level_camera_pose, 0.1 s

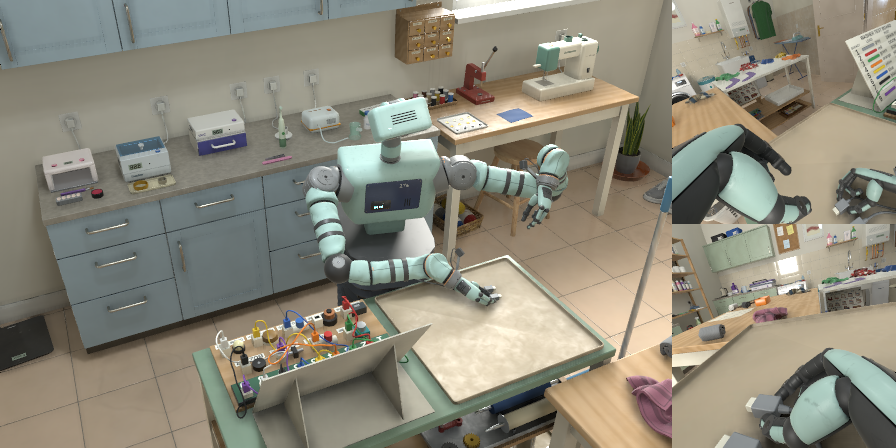R 441 1307 1563, 82 54 21, 25 -1 -97, 8, tips 14 25 103, 14 54 104, 5 36 60. L 536 1077 1631, -50 86 -8, -16 0 99, 16, tips 13 -19 105, 12 -59 105, 5 -36 62. Base. Camera 1320, -1 55 84, 100 2 0
R610827641582554521525499403008t500500500i500500500m500500500 L634769658450586492484500599016t500500500i500500500m500500500 B500500500

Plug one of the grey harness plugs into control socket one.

R610827641582554521525499403000t500507499i501494499m500500497
